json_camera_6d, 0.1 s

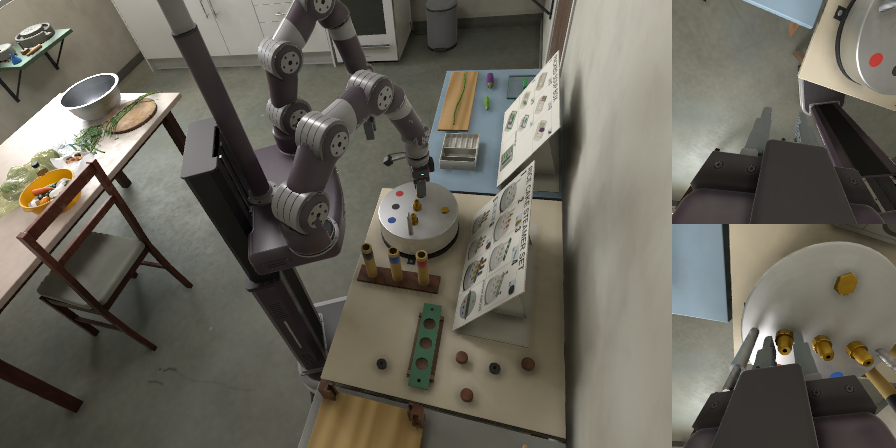R 270 -111 1353, 21 64 74, 6 75 -66, 28. L 119 -312 1433, 20 64 74, -17 77 -62, 36. Base. Camera 1116, -21 -64 -74
{"right": {"position": [0.270, -0.111, 1.353], "rotation": [0.976, -0.186, -0.116, 0.064, 0.747, -0.662], "gripper": 0.028}, "left": {"position": [0.119, -0.312, 1.433], "rotation": [0.965, -0.002, -0.264, -0.168, 0.766, -0.621], "gripper": 0.036}, "base": [0.000, 0.000, 0.000]}

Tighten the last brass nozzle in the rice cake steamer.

{"right": {"position": [0.270, -0.111, 1.353], "rotation": [0.813, -0.535, 0.231, 0.544, 0.554, -0.630], "gripper": 0.028}, "left": {"position": [0.119, -0.312, 1.433], "rotation": [0.965, -0.002, -0.264, -0.168, 0.767, -0.620], "gripper": 0.036}, "base": [0.000, 0.000, 0.000]}
